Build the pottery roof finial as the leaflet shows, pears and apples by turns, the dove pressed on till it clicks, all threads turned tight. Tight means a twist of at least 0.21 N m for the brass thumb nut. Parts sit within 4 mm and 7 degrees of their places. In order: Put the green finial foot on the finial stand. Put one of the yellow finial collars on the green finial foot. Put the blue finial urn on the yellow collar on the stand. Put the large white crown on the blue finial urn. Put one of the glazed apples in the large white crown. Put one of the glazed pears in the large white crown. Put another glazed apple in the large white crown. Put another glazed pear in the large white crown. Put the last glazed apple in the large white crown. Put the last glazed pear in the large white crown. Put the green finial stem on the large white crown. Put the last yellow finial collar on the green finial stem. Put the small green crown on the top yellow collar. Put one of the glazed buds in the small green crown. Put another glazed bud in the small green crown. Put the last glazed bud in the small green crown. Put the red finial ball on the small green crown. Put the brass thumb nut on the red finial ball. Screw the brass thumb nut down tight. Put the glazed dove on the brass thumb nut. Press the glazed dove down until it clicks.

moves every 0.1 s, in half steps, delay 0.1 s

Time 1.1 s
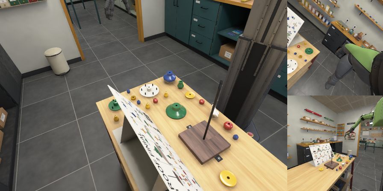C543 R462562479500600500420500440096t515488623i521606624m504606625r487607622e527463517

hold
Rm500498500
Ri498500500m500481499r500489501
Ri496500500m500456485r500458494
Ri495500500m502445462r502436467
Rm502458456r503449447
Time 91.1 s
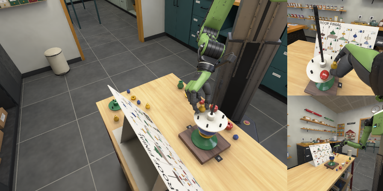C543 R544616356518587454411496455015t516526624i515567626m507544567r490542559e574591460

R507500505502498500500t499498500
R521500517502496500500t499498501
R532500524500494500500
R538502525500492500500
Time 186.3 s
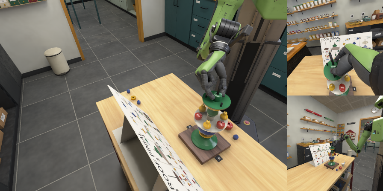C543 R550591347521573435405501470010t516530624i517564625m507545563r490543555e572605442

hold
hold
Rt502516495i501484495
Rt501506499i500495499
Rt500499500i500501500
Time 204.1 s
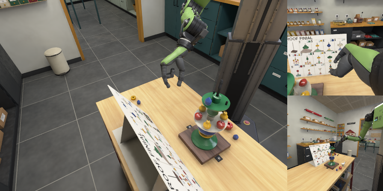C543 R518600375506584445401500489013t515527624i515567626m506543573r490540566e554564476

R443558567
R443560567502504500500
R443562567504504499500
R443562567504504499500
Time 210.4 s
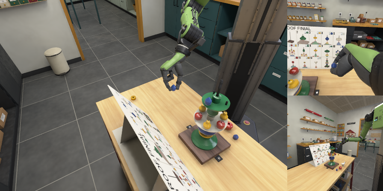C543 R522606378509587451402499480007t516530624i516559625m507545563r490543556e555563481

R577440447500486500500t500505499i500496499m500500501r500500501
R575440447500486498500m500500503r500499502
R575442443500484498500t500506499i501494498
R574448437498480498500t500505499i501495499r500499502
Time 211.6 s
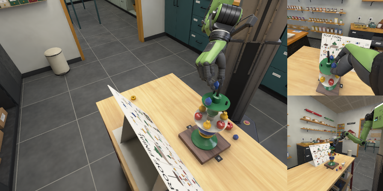C543 R550587355522587455410500456008t516530624i516560626m507544566r490542559e576575454

R499508496501506494500
R500510498501506494500
R498512500501504496500
R498516500
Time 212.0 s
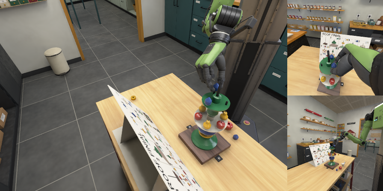C543 R550588354523586455409504459008t516530624i516560626m507544566r490542559e577575454

R500518500
R502520500
R500518500
R500512500500500500500
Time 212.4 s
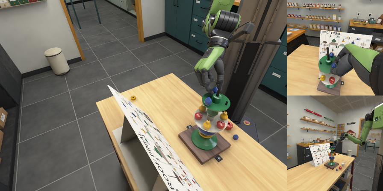C543 R550592354524586455409504459008t516530624i516560626m507544566r490542559e577575454

hold
Rt501506499i501494498
Rt501507498i501492497r500500499
Rt501506498i501494498m500500499
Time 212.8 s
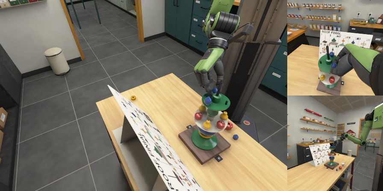C543 R550593354524586455409504459007t516530624i516560626m507544566r490542559e577575455

Rt500502500i500499500m500500499
Rt500499500i500502501m500500501r500500501
Rt500498500i500503500m500500501r500500501
Rt500497500i499504500
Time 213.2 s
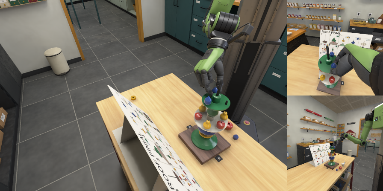C543 R550593354524586455409504459009t516529625i516560626m507544566r490542559e577575455

Rt500497500i499505500
hold
Rt500501500i499505501
R496502501t500501500i499505501
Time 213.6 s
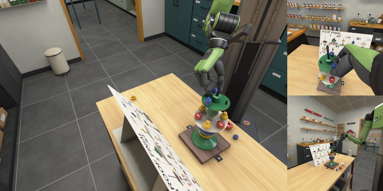C543 R550593354524586455409504459013t516526624i516562625m507545567r490542559e577575455

R482502499502504500500i499505501
R467500495502508500500i499505501
R456502492500512500500i499505501
R452502491500512500500i499505501
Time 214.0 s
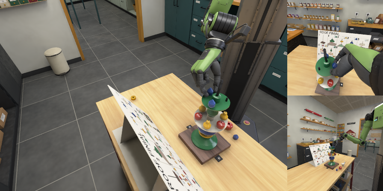C543 R546593354522586455407504463013t516527624i516565626m507545567r490542559e575575454

R457502482500510500500
R463498469500506500500i500499500
R477498463i501497499
R487496464
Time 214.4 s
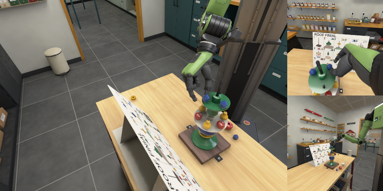C543 R538593349519586453405505469015t516527624i515568626m507545567r490542559e570573449

R493480481
R496460501498502502500i500499500
R500456516499500504500
R506466527499498506500i500501500m500500502r500499503
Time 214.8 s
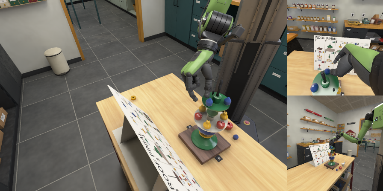C543 R536588346518586453405504469014t516527625i516566626m507545567r490542559e569572444

R523490551501492508500i499501500m500501503r500499505
R543512573501486510500m500501504r500499505
R558530579501482508500m500500502r500499504
R564542570501482504500m499500502
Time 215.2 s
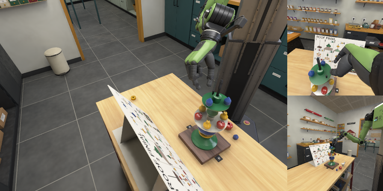C543 R542587358516588455407498462015t516527625i515567626m507545570r490540564e569573455

R570554555502480500500m499500502r500500501
R570564538502480500500
R568574523502480500500m500500502
R566582511504482497500
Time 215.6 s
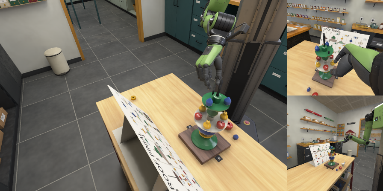C543 R556599369522588458414498449014t516527625i515567626m506545572r490540566e579575472

R563586501504482497500m500499501
R557588492504484499500m500499501
R548592485504486499500
R543592478504486501500m500500501
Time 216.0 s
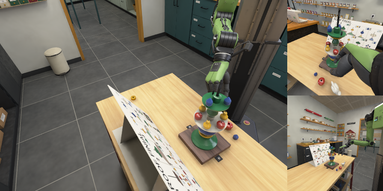C543 R569618369528589464421500439014t516527625i515567626m506544573r490540566e594576474

R534592469505486503500m500500501
R525588462505488503500
R513570464503490504500
R504550469502494502500
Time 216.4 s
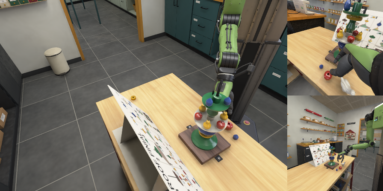C543 R576637362529591470427500431014t516527625i515567626m506544574r490540566e600577465

R498526484502498502500
hold
hold
hold
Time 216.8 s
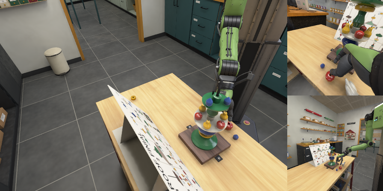C543 R576642359529591471429500430014t516527625i515567626m506544574r490540566e599578459

R498500500
R500500498500500500500
hold
hold
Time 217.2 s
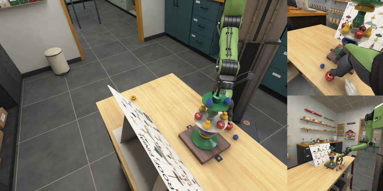C543 R576642359529591471429500430014t516527625i515567626m506544574r490540566e599578459

hold
R512506484500496500500t499496500i500504500
R523512466500492500500
R530522457500492500500
R531532459500492500500
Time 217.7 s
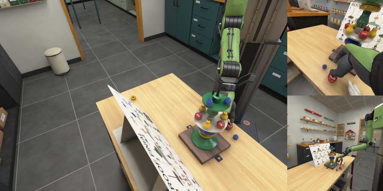C543 R578643356529591472431500428018t515524625i515570626m506544574r490540566e600578455

R524538468500494500500
R515538480500496500500
R507532491
R502524498
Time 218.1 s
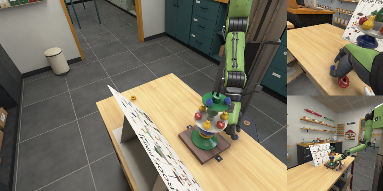C543 R583651349531591473434500425020t515523625i515571626m506544574r490540566e600577446

R500514500
hold
hold
hold
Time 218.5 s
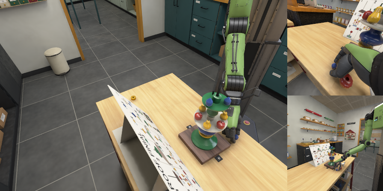C543 R584654349531591473434500425020t515523625i515571626m506544574r490540566e600577444

Rt500507500i500494500
hold
Ri500493500
Rt500505500i500493500
Rt500504500i500493500
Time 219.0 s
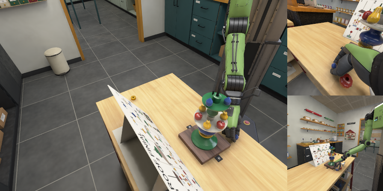C543 R584654349531591473434500425010t515529625i515564626m506544574r490540566e600577444

Rt500505500i501493500
Rt501503499i501495499
Rt501508498i502492497m500500498r500500499
Rt501512496i502488495m500500497r500500497
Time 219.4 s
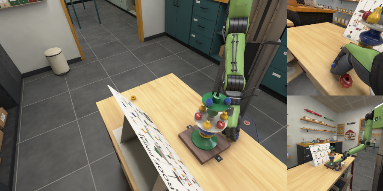C543 R584654349531591473434500425007t515530625i516561627m506544574r490540566e600577444

Rt501513496
R502490500t501514496i501487496m500500497r500500497
R502470500m500500497r500500497
R505446505498500500500t502513496i502487496m500500497
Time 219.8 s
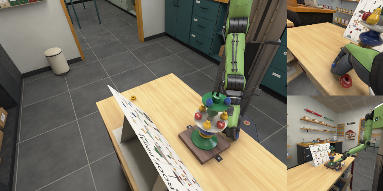C543 R584653349531591474434501425006t515532624i515560626m506544571r490540562e600577444

R509428519496500499500m500500497r500500497
R508418531496502499500
R498412541498504498500m500500497r500501497
R482410541500506498500
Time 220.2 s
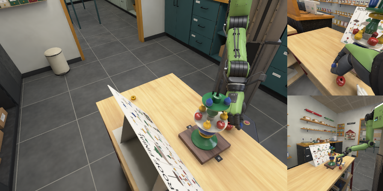C543 R585637353531591471433499426006t515532624i516560626m506544567r490540559e604577454

R466408531502508500500m500500497r500501498
R459408522502508500500
R456408516502510500500m500501497r500501499
R456406514502512500500
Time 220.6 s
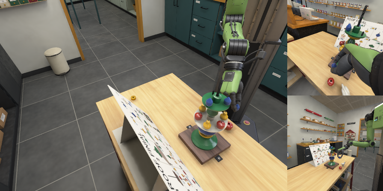C543 R577617360529591470429500430006t515532624i516560626m506544564r490542557e603577463

R453406513502512500500
R451408509502514502500
R446410502500516502500
R438418489500518502500
